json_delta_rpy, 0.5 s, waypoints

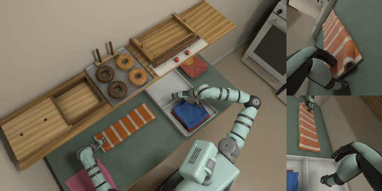R 538 -251 193, 24 4 -97, 70 68 21, 50, tips 12 8 105, 18 70 106, 3 71 105. L 658 315 16, 23 -5 -97, -20 97 -10, 48, tips 12 -9 105, 18 -69 106, 4 -70 106. Base. Camera 187 306 1473, 36 -27 -89, -62 -79 -1

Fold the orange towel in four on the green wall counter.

{"right": {"position": {"x": -0.1, "y": 0.2, "z": 0.3}, "thumb": {"thumb_x": 0.0, "thumb_y": -0.3, "thumb_z": 0.0}, "index": {"index_x": -0.1, "index_y": -0.6, "index_z": 0.0}, "middle": {"middle_x": 0.0, "middle_y": 0.2, "middle_z": 0.0}}, "left": {"position": {"x": -0.2, "y": 0.3, "z": -2.5}, "grip": 0.34, "thumb": {"thumb_x": 0.0, "thumb_y": -5.0, "thumb_z": 0.0}, "index": {"index_x": -0.1, "index_y": 5.3, "index_z": 0.0}, "middle": {"middle_x": 0.0, "middle_y": 8.0, "middle_z": 0.1}}, "base": {"forward": -0.1, "left": 0.0, "turn_left": 0.0}}
